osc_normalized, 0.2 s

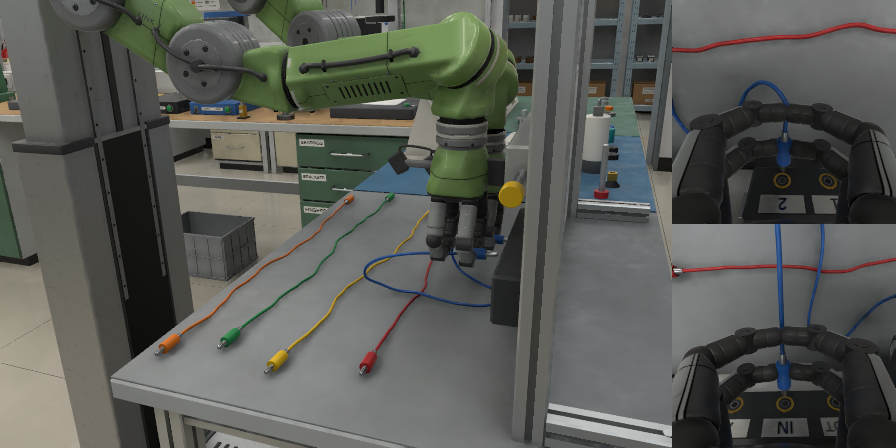R 570 -132 83, -1 0 -100, 1 100 0, 0, tips 18 -7 130, 18 4 130, -18 11 129, -18 -12 128. L 568 37 38, -1 0 -100, 0 100 0, 0, tips 18 7 128, 18 -3 129, -18 -11 129, -18 12 128. Base. Camera 719 -853 395, -38 86 -33, 92 39 -5

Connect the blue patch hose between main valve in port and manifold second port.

[0.001, 0.000, 0.000, 0.000, -0.006, 0.006, 1.00, 0.000, 0.000, 0.000, 0.000, 0.000, 0.000, 0.000, 0.000, 0.000, 0.000, 0.000, 0.000, 0.003, 0.000, 0.002, -0.002, -0.007, -0.004, 1.00, 0.000, 0.000, 0.000, 0.000, 0.000, 0.000, 0.000, 0.000, 0.000, 0.000, 0.000, 0.000, 0.000, 0.000, 0.000]
